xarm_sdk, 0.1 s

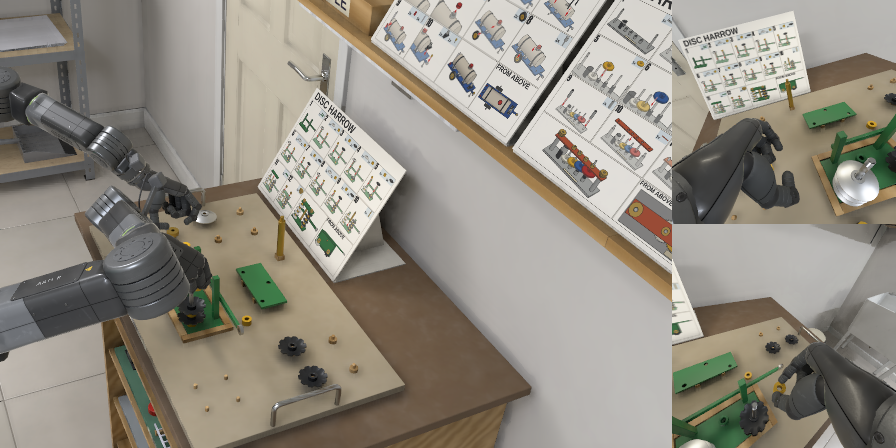R 479 -98 168, 34 24 -91, 59 -81 1, 6, tips 15 31 124, 16 60 126, 7 45 63, -10 42 56, -22 42 51. L 524 149 114, 3 -42 -91, -100 -8 1, 20, tips 17 -22 107, 17 -70 108, 6 -44 75, -10 -40 67, -21 -39 60. Base. Camera 64 -1255 1157, 43 71 -56, 88 -46 9
right.set_servo_cartesian([478.7, -97.6, 167.8, 179.6, -24.8, 36.1])
right.set_gripper_position(54)
right.move_thumb(15.1, 31.3, 124.2)
right.move_index(15.5, 59.8, 125.7)
right.move_middle(6.6, 45.0, 62.7)
right.move_ring(-10.4, 42.0, 56.3)
right.move_little(-21.9, 41.6, 51.1)
left.set_servo_cartesian([524.3, 149.1, 114.3, 179.6, -24.9, -85.1])
left.set_gripper_position(175)
left.move_thumb(17.0, -22.4, 106.7)
left.move_index(17.2, -70.3, 107.6)
left.move_middle(6.4, -43.9, 74.7)
left.move_ring(-9.8, -40.0, 66.5)
left.move_little(-21.4, -39.0, 59.9)
base.move(0.0, 0.0, 0.0)

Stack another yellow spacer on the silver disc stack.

right.set_servo_cartesian([480.5, -72.7, 185.3, 179.6, -25.0, 42.3])
right.set_gripper_position(0)
right.move_thumb(16.2, 42.9, 121.1)
right.move_index(17.5, 49.3, 121.6)
right.move_middle(6.5, 45.0, 62.6)
right.move_ring(-10.6, 42.2, 56.2)
right.move_little(-21.5, 41.7, 50.9)
left.set_servo_cartesian([535.3, 168.5, 102.5, 179.9, -25.0, -94.2])
left.set_gripper_position(163)
left.move_thumb(17.1, -22.7, 106.7)
left.move_index(17.3, -69.7, 107.6)
left.move_middle(6.5, -44.0, 74.8)
left.move_ring(-9.9, -40.4, 66.2)
left.move_little(-21.0, -38.3, 59.4)
base.move(-0.1, 0.0, 0.0)
